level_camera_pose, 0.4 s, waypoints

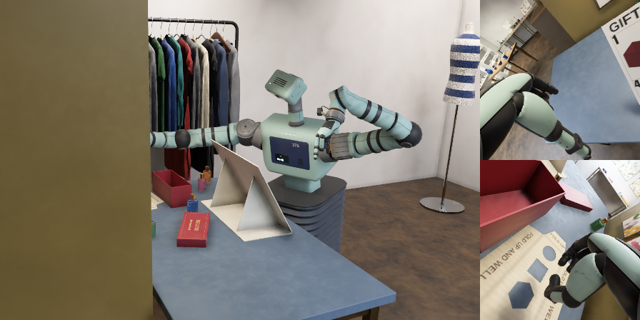R -408 641 1888, 0 100 0, 55 0 -84, 9, tips 14 24 90, 15 55 92, 5 37 63. L 287 397 1538, 0 100 -1, 56 0 83, 61, tips 13 11 103, 13 -89 104, 5 -37 62. Base. Camera 707, 1 27 96, 100 -3 0
R398660722500600500555500416009t500500500i500500500m500500500 L572599635500600499556500583061t500500500i500500500m500500500 B500500500

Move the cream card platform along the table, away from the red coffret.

R398667721499600500555500416009 L572600634500600500556500583061
